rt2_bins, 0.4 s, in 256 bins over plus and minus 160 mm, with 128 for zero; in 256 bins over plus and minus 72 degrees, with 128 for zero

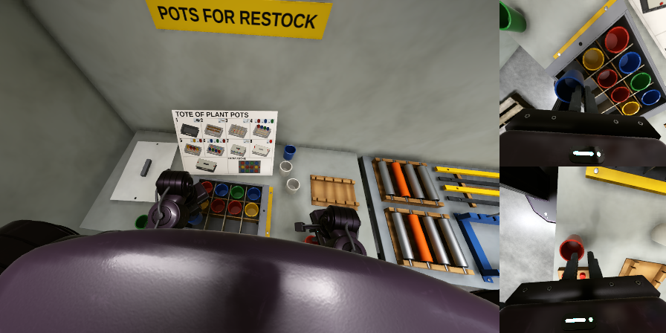R 253 -202 98, 0 0 -100, 97 26 0, 18. L 271 213 152, 0 0 -100, 71 -71 0, 5. Base. Camera 118 9 753, 50 7 -86, 13 -99 0

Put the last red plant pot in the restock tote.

0 128 129 106 128 128 128 255 126 129 90 130 129 128 255 128 128 128
